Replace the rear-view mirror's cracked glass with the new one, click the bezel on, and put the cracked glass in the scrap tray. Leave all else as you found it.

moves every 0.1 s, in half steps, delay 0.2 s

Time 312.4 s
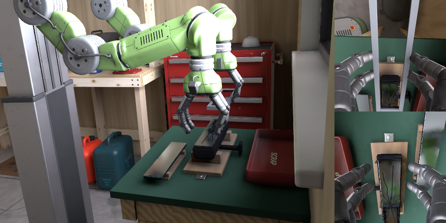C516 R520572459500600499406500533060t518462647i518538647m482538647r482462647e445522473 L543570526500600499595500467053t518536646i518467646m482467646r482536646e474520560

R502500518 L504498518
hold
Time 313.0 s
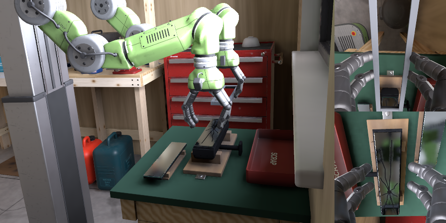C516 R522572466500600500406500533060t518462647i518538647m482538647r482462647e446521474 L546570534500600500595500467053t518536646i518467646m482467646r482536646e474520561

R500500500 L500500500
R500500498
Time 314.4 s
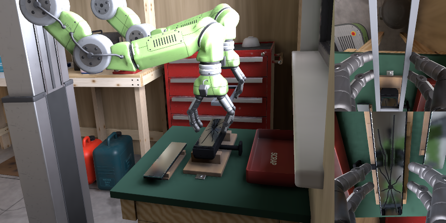C516 R526580475499600500406500533060t518462647i518538647m482538647r482462647e449522476 L546571533500600500595500467053t518536646i518467646m482467646r482536646e475520561

Rt500505500i500495500m500495500r500505500
Rt500505500i500495500m500495500r500505500
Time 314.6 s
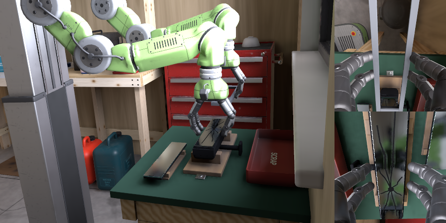C516 R526582475500600500406500533053t518466647i518535647m482535647r482465647e449523476 L546571533500600500595500467053t518536646i518467646m482467646r482536646e475520561

Rt500501500i500499500m500498500r500501500
Rt500506499i500491498m500491498r500509498
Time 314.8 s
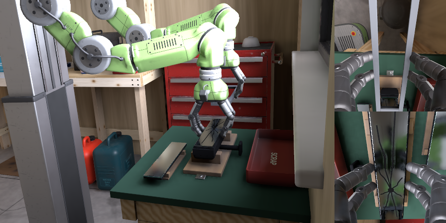C516 R526582475500600500406500533049t518468647i518533647m482533647r482468647e449523476 L546570533500600500595500467053t518536646i518467646m482467646r482536646e475520561

Rt500506499i500489498m500490498r500510498
Rt500506499
Rt500506498i500490498m500490498r500509498
Rt500507498i500489498m500489498r500510498
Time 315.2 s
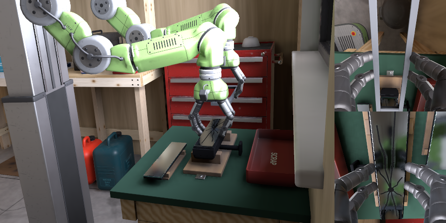C516 R526582475500600500406500533045t518470646i518531646m482531646r482470646e449523476 L546571533500600500595500467053t518536646i518467646m482467646r482536646e475520561

Rt500508498i500487497m500488497r500512497
R498498500t500509498i500486497m500486497r500513497
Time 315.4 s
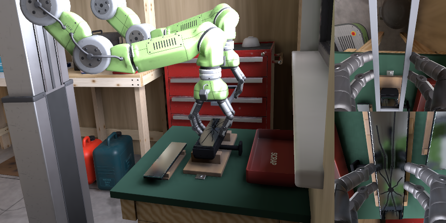C516 R526582475500600500406500533044t518471646i518531646m482531646r482470646e449523476 L546570533500600500595500467053t518536646i518467646m482467646r482536646e475520561

R498492500i500484497m500485497r500514497
R502480500t500511497i500483496m500484496r500516496
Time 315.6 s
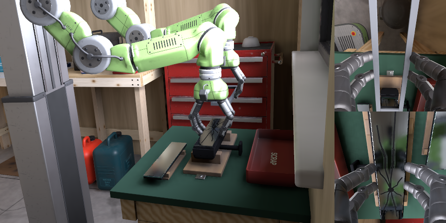C516 R526582475500600500406500533044t518471646i518530646m482530646r482471646e449523476 L546571533500600500595500467053t518536646i518467646m482467646r482536646e475520561

R506468497500500498500t500512497i500483496m500483496r500517496
R523472489497500494500t500513497i500482495m500482495r500519495
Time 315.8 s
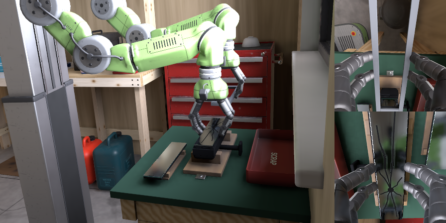C516 R527580475500600500406500533043t518471646i518530646m482530646r482471646e449522476 L546571533500600500595500467053t518536646i518467646m482467646r482536646e475520561

R550488478497500490500t500514497i500480495m500480495r500520495
R575504468495500489500t500515496i500479494m500479494r500521494
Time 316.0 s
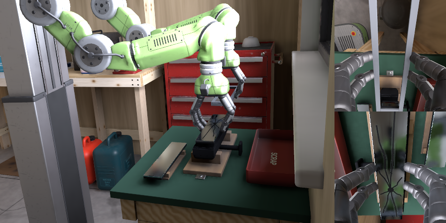C516 R529577473502600500406502533043t518471646i518530646m482530646r482471646e450522476 L546570533500600500595500467053t518536646i518467646m482467646r482536646e475520561

R590514462494500485500i500477493m500478493r500522493
R596520459494500483500t500514496i500479494m500479494r500520494
